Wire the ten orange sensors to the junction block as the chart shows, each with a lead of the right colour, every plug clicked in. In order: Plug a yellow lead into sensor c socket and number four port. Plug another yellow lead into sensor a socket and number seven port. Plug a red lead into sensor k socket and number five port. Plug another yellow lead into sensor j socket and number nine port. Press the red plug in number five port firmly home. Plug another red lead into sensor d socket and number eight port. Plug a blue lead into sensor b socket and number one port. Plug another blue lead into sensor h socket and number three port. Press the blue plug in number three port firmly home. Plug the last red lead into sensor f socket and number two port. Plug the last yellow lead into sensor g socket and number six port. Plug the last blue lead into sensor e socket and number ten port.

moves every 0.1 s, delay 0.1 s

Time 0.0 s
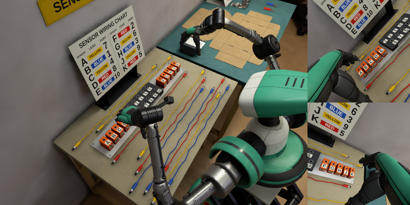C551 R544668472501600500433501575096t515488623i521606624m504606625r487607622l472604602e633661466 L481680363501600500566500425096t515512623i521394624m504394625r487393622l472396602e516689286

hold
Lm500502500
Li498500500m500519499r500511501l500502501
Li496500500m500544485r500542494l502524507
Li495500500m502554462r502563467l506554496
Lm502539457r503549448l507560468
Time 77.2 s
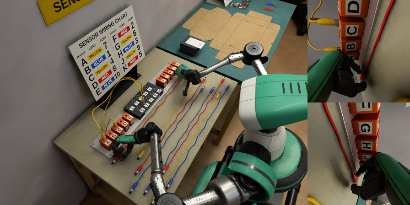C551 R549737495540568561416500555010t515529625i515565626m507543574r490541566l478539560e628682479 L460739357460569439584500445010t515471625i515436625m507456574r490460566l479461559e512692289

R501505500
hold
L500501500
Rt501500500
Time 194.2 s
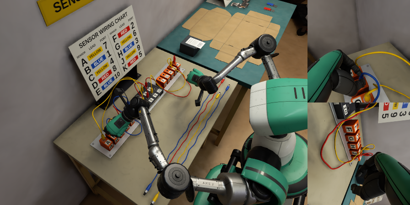C551 R558713459540568561417499555010t515529624i515565625m507543574r490540566l478539560e627659463 L447718382460587530559499581000t516465623i516445625m506455562r490457556l478458551e516681311

hold
L501501501t502485495i503515494
L501501500t500499500i500501500
Lt500501500i500499500
L500501500t499501500i499499500
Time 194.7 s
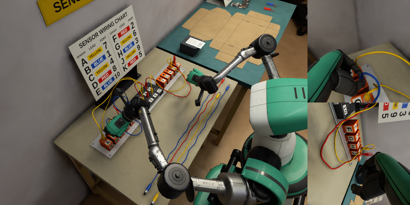C551 R558713459540568561417499555010t515529624i515565625m507543574r490540566l478539560e627659463 L448718382460587530559499581002t516466624i516443625m506455562r490457556l478458551e516681310

Lt500502499i500499499
L500499499t500502499i500498499
L505493496t499505500i499494500m500501504r500502503l501502502
L511484492t499504501i498493500r500503504l500501503
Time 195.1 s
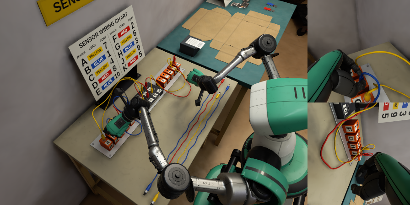C551 R558713459540568561417500555010t515529624i515565625m507543574r490540566l478539560e627659463 L448718382460587530559499581005t516468623i516441625m506455562r490457556l478458551e516681309

L517472488t499502501i499496500m500501508r500502507l501502505e503487486
L519463486m500500505l500501504e505482484
L518457485498501499500m500500503r500500504
L514457485495503499500m500500502l500500502
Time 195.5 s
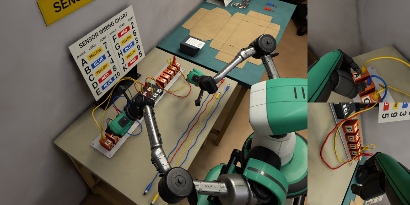C551 R558713459540568561417499555010t515529624i515565625m507543574r490540566l478539560e627659463 L454706377460587530559500581010t515471624i515435625m506456570r490460563l478460557e518675303

L510472484491507498500m500500502r500500502
L506492483487511497500m500500502l500500502
L504504482485513497500m500500502
L503506482485513498500m500500502l501500501
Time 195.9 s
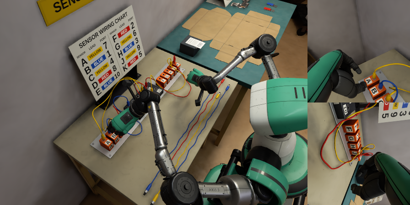C551 R558713459540568561417500555010t515529624i515565625m507543574r490540566l478539560e627659463 L458697370466591522568508573010t515471624i515435625m507457572r490460566l478460559e519672298

L503506482486513498500
L504506482486513497500l501501501
L504506482485513497500
L504507483485513497500e505498485
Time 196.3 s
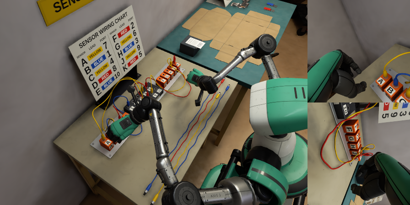C551 R558713459540568561417499555010t515529624i515565625m507543574r490540566l478539560e627659463 L460700362472596509581519556010t515471624i515435625m507457574r490460566l479461560e521673291

L504507483485513498500
L504507483485512497500
L504505482486512497500
L504506482486513497500
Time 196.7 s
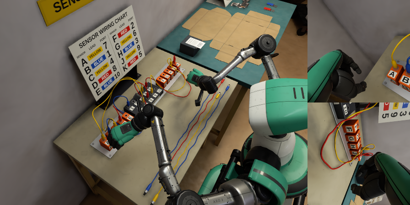C551 R558713459540568561417499555010t515529624i515565625m507543574r490540566l478539560e627659463 L461702356475597495589525538010t515471624i515435625m507457574r490460566l479461560e522673286

L504507482486513498500
L504507483485513498500
L504507483485513497500
L505507483485513497500
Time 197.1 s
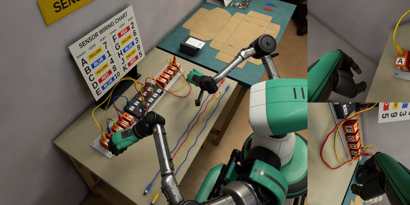C551 R558713459540568561417499555010t515529624i515565625m507543574r490540566l478539560e627659463 L463705347476595478595527513010t515471624i515435625m507457574r490460566l479461560e525676278

L505507482486513497500
L505507482486513498500
L505507482485512498500
L505507483485512497500
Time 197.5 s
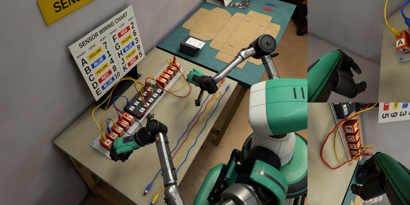C551 R558713459540568561417500555010t515529624i515565625m507543574r490540566l478539560e627659463 L465708339474589464597524490010t515471624i515435625m507457574r490460566l479461560e528679272

L505508483485513497500
L505508482486513497500
L505508482486513498500
L504507482486512498500
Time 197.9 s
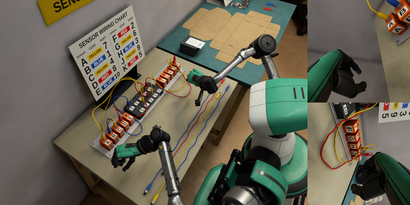C551 R558713459540568561417500555010t515529624i515565625m507543574r490540566l478539560e627659463 L467711332470582451594516468010t515471624i515435625m507457574r490460566l479461560e531683265

L505507484487511498500
L504506486488510498500
L504505488490509498500
L503504489492507498500
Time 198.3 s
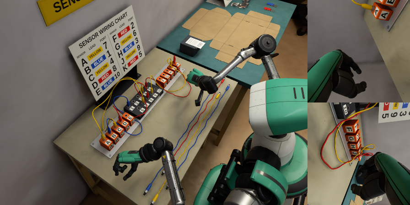C551 R558713459540568561417500555010t515529624i515565625m507543574r490540566l478539560e627659463 L469713325463573442588506452010t515471624i515435625m507457574r490460566l479461560e535687260

L502503492494505498500
L502502494495504499500
hold
L501500498499501500500
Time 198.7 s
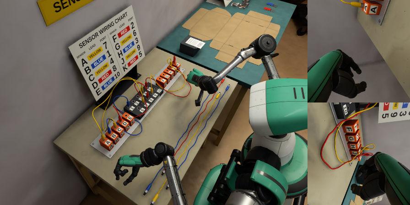C551 R558713459540568561417500555010t515529624i515565625m507543574r490540566l478539560e627659463 L469714322460569439584500446010t515471624i515435625m507457574r490460566l479461560e537689258

L500500500
hold
hold
hold
B497498500
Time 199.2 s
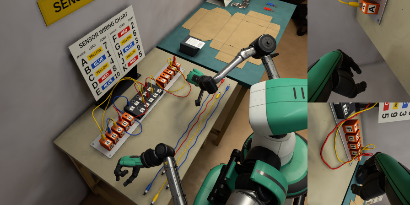C551 R558713459540568561417500555010t515529624i515565625m507543574r490540566l478539560e627659463 L469714322460568439584500445010t515471624i515435625m507457574r490460566l479461560e537689258

B489491500
B478481500
B469473500
B464469500
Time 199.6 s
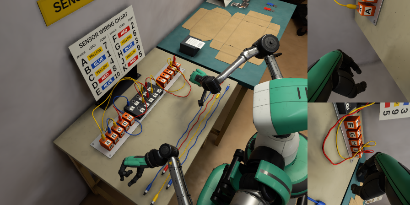C551 R567713460540568561417500555010t515529624i515565625m507543574r490540566l478539560e637659465 L479715323460569439584499445010t515471624i515435625m507457574r490460566l479461560e547689259

B464469500
B469473501
B478481501
hold
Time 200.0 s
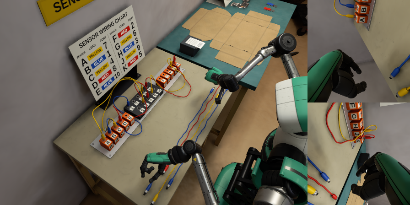C551 R584713463540568561417499555010t515529624i515565625m507543574r490540566l478539560e653659467 L496714325460568439584500445010t515471624i515435625m507457574r490460566l479461560e563689261

hold
hold
hold
hold
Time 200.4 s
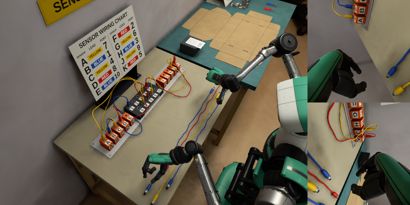C551 R584713463540568561417500555010t515529624i515565625m507543574r490540566l478539560e653659467 L496715325460568439584500445010t515471624i515435625m507457574r490460566l479461560e564689261

hold
hold
hold
hold
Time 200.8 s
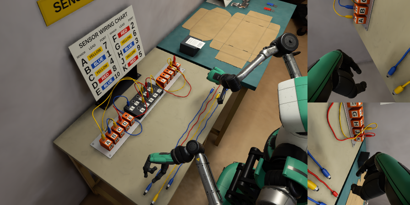C551 R584713463540568561417500555010t515529624i515565625m507543574r490540566l478539560e654659467 L496714325460568439584500445010t515471624i515435625m507457574r490460566l479461560e564689262

hold
hold
R500507500 L501507500
R500516500 L500516500
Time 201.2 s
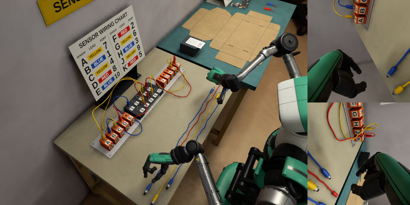C551 R584714463540568561417499555010t515529624i515565625m507543574r490540566l478539560e653659467 L496715325460568439584500445010t515471624i515435625m507457574r490460566l479461560e564689261

R500524500 L500524500
R500526500 L500526500
R501526499 L501525500
R501522499 L501522499
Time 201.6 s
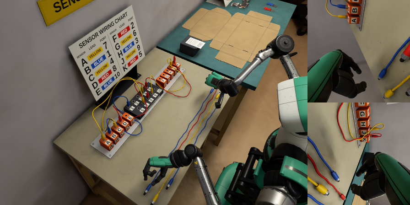C551 R584724463540568561417500555010t515529624i515565625m507543574r490540566l478539560e650663468 L496725325460568439584500445010t515471624i515435625m507457574r490460566l479461560e564692261

R501518500 L500518499
R500513500 L500514500
R500507500 L500507500
hold
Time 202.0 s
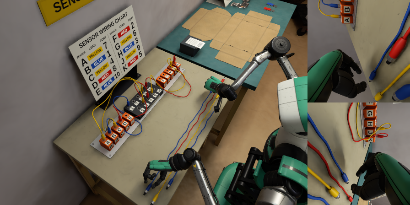C551 R584730463540568561417499555010t515529624i515565625m507543574r490540566l478539560e648665468 L497731325460568439584500445010t515471624i515435625m507457574r490460566l479461560e564693261

hold
hold
R500507500 L500507501
R500515500 L500514501
R500518500 L500517500
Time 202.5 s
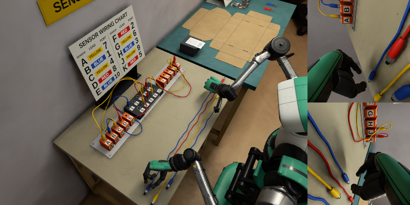C551 R584732463540568561417499555010t515529624i515565625m507543574r490540566l478539560e647666469 L497733325460568439584500445010t515471624i515435625m507457574r490460566l479461560e564693261

R500515500 L500515500
R500512500 L500512500
R500509500 L500509500
R500504500
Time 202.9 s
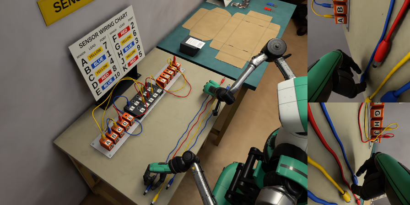C551 R584737463540568561417499555010t515529624i515565625m507543574r490540566l478539560e646668469 L496738325460568439584500445010t515471624i515435625m507457574r490460566l479461560e564693261

hold
R501502501t503500500
Li500500501
Rt504500500
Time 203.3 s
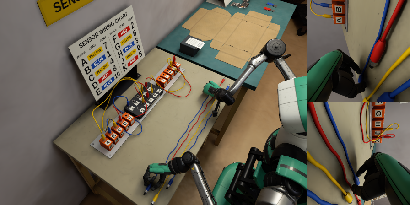C551 R584738463540568561417499555010t513529624i515565625m507543574r490540566l478539560e645669469 L496739325460568439584500445010t514471624i515435625m507457574r490460566l479461560e564694261

Lt501499500
Rt505500501 Lt501494499i501505498m500500499r500500499l500499498
Rt504502501i501497500 Lt501493499i501506498m500500497r500500497l500500497
Rt503504500i501495500 Lt501491498i501508498
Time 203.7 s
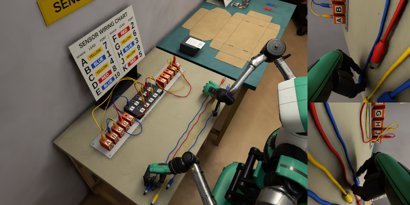C551 R584738463540568561417499555010t513529624i515565625m507543574r490540566l478539560e645669469 L496739325460568439584500445006t515468624i516438625m507457573r490460565l479461559e564694261

Rt502505500i500495500 Lm500500497r500500497l501500497
Rt502506500i500495500 Lt501494499i501506499m500500497r500500497
Ri500494500 Li501506498m500500497r500500497l501499498
Rt503506500i501494500 Lt501493498i501507498m500500497r500500497l500500498
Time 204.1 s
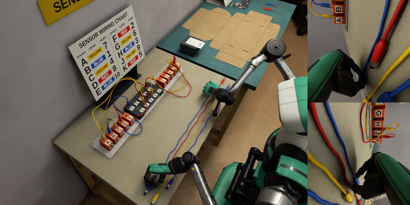C551 R584738463540568561417499555004t512532625i516559626m507543574r490540566l478539560e645669469 L496739325460568439584500445002t515465623i516441625m507457569r490460561l479461555e564694261

Rt503507500 Lm500500497l500500498
Rt504511497i502489496m500500499l500500499 Lm500500497r500499497l500500498
Rt504520494i503481493m500500497r500500497l501500497 Lm500500497l500499498
Rt505527490i505474489
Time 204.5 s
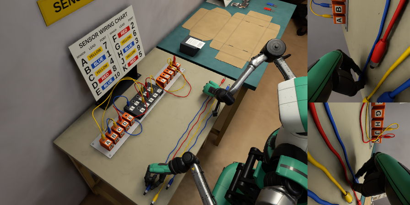C551 R584738463540568561417499555002t512533625i516557626m507543574r490540566l478539559e645669469 L496739325460568439584500445001t515465623i516441624m507457566r490460559l479460553e564694261

Rm500500497r500500497l501501497 Lm500499498r499499499l500499499
Rm500500497r500500497l501500498
Rm500500497r500500497l500500498
Rm500500497r500500497l500500498 Lr500499499l500499499
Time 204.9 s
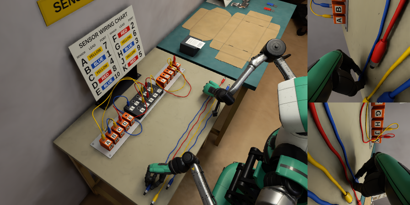C551 R584738463540568562417499555000t511534625i516556626m507543569r490540561l479540555e645669469 L496739325460568439584500445002t515465623i516441624m507456563r490459557l478459552e564694261

hold
Rm500500497r500501497l500501498
hold
Rm500500497l500501498 L499501500
Rm500501498r499501498
hold
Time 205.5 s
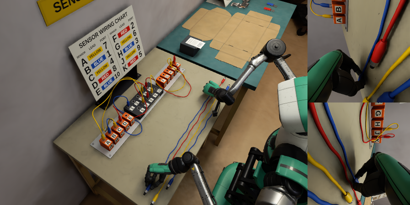C551 R584738463540568562417499555000t511534625i516556626m507544564r491541557l479541552e645669469 L496739325460568439584500445002t515465623i516441624m507456563r490458556l478458551e564694261

Lt501491497i501509497r500499500
Rm500501499r500502499l500501499 Lt502489497i502511497
Lt502487496i502513496
Lt503480493i504519492
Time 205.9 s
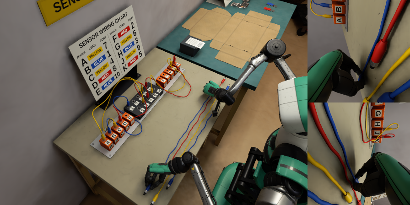C551 R584738463540568562417499555001t511534625i516556626m507545563r490543556l478542551e645669469 L496739325460568439584500445001t515465623i516441625m507456563r490457556l478458551e564694261

Lt503477491i504522490
L500501500
Lt503477491i502523490
Lt504477491
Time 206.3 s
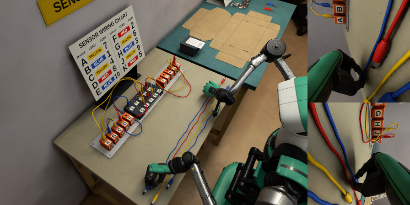C551 R584738463540568562417499555001t511534625i516556626m507545563r490543555l478542550e645669469 L496739325460568439584500445000t514464623i517442625m507456563r490457556l478458551e564694261

hold
Lt505484494i503516493m500499500
R500497500 L500496501t505481493i504519492
R500487499 L501488501t505478491i504522490
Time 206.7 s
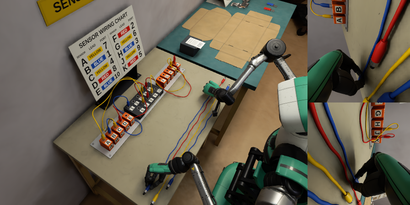C551 R584738463540568561417499555001t512534625i516556626m507545563r490543555l478542550e645668469 L496739325460568439584500445001t515464624i517442625m507455562r490457556l478458551e564694261

R497473499500500501500t505522492i504479491 L501476504501500500500t504480492i503520491
R495460498500502503500t505516495i503485495 L502466507502500500500t503488496i499513495r500500499
R490458502499505507500t504514496i502487496 L500462515505498499500t504491497i495510496
R484463507497508512500 L497464527509496498500t507492498e484480519
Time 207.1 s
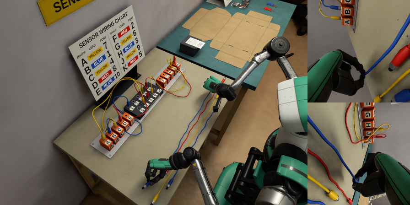C551 R582724462538570560418496558002t513534625i517556627m507545563r490543555l478542550e648664468 L497727328461571441584501446001t513464623i519442625m507455563r490457556l478458551e562691263

R479470512496511515500 L494467538513495497500i498510496e482475526
R478473513496511516500 L492469542515495497500i501509497e482475529
R479475513496511516500t503515495i503485494 L492472542516494497500t501489496i501508497e484478529
R479473513497511517500t502514496i502486495 L492472542517494497500e486480530
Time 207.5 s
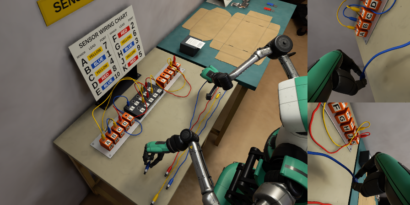C551 R573713467531581550430483570002t513534625i516556627m507545563r490543555l478542550e649662467 L494715345469583453588507454002t518465624i516442625m507455563r490457555l478458551e555681274

R479472512497511517500 L493471542517494497500e488481530
R479473512497511516500 L493472542516494497500t499491497i501510497e490484528
R479474512496511516500 L493472542516494498500e491485530
R480476512496511517500 L493474542517494498500e492487530
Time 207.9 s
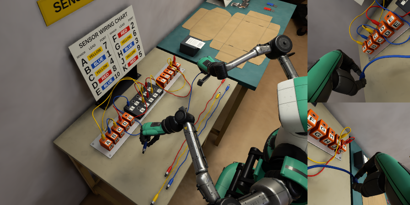C551 R564702471519589541448473581002t513533625i516556626m507545563r490543555l478542550e647661465 L491704363476593471592513464001t517464624i516441625m507455563r490457555l478458551e550674286

R480478512497510517500 L493477541517494497500e493490529
R480481512497510517500 L493480541517494497500t500490497i502512496e494491530
R481486512497511516500 L493486540517494497500t500487496i502514495e495494528
R481489512497511516500 L493488540517494498500t501484494i503516493
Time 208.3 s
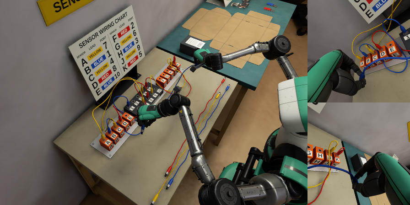C551 R555695476503594535468468589002t513533625i516556626m507545563r490543555l478542550e643661464 L488696381482598492596516476001t516465624i516441625m507455563r490457555l478458551e548670299

R481493511497511517500 L493493539517494497500t501481493i503518492
R482496510496511517500 L494496538517494497500t502479492i504521491
R483499510496511517500 L494499538517494497500t502477491i504522490
R482500510497511516500 L494500538517494498500
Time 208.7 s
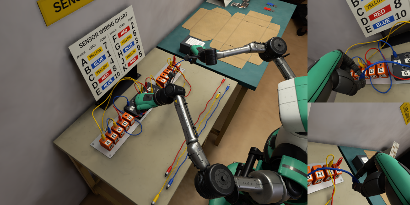C551 R547693480486594530490468594002t513533625i516556626m507545563r490543555l478542550e639663462 L485695397486598513598515489001t516464624i516442625m507455563r490457555l478458551e546671309

R482501511497511516500 L493500538517494498500
R482500510497511517500 L493501537518494497500i502523489
R483501510496511517500 L494501537518494497500e499504523
R483501510496511517500 L494501537517493497500e502503524
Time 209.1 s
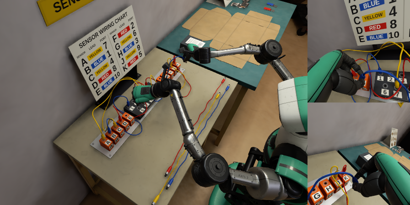C551 R539693485470591529512473596002t513533625i516556626m507545563r490543555l478542550e634666461 L482695414488593535599512501000t513463624i519442625m507455563r490457555l478458551e545673319

R483502511496511516500 L494500538517493498500t506477490
R482500510497511516500 L494501538517494497500
R482501509497511516500 L495503538517494497500
R482501509497511517500t502514496 L494503538517494497500t508478491
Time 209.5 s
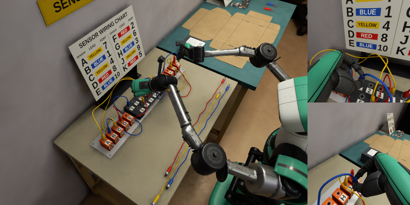C551 R531694489455584531532483593002t513533625i516556626m507545563r490543555l478542550e629669458 L480695430488583555599506512000t512463623i520443625m507455563r490457555l478458551e546676330

R482502510497511517500 L495510535516494498500
R482503510497510517500 L496523530514495498500
R485511508497509514500 L497534520510496499500t509477490
R489525506497507510500t502517495i503484494 L498537510e498515503
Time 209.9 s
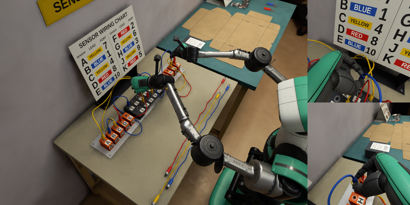C551 R523696493442574534548496588002t512534625i516556626m507545563r490543555l478542550e623673455 L478703443486571569598500520000t514463623i520442625m507455563r490457555l478458551e547683338

R493534503499504506500t502514496i502486495 L500534503t509480492i500520491
R498534501 L500530500t507488496i498513495
R500528500500500501500 L500525500t506491497i498509496
R501522500 L500519500t503491497i499509497
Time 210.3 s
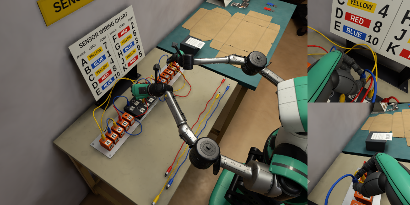C551 R521709494439571536551500586002t512534625i516556626m507545563r490543555l478542550e622679456 L478716444486571569598500520001t520464624i516442625m507455563r490457555l478458551e546687338

R501514500 L501512499t500491497
Lt498491497
Lt496490497
R500499499
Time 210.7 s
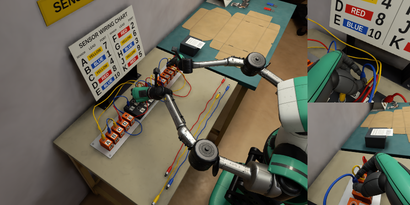C551 R521713494439571536551500586002t512534625i516556626m507545563r490543555l478542550e622681457 L478719443486571569598500520001t518464624i516441625m507455563r490457555l478458551e546689337

hold
L500500500
hold
hold
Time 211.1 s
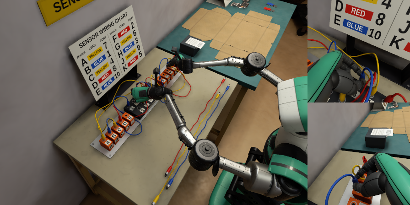C551 R521713494439571536551500586002t512534625i516556626m507545563r490543555l478542550e622681456 L478719443486571569598500520001t516464624i516441625m507455563r490457555l478458551e546689337

L501499500
hold
R501501500496500501500 L501501500496500501500
R501504501493500502500 L501502500493500503500
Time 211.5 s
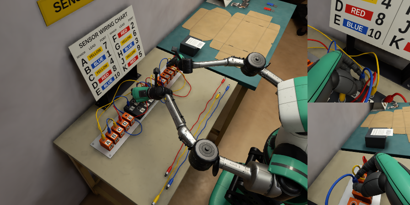C551 R521713494439571534551502586002t512534625i516556626m507545563r490543555l478542550e622681457 L478719443485572568598501520001t515464624i516441625m507455563r490457555l478458551e546689338

R501505501494500502500 L502504500493500503500
R501505501 L502504500496500502500
R500503499 L501503500
R500503500
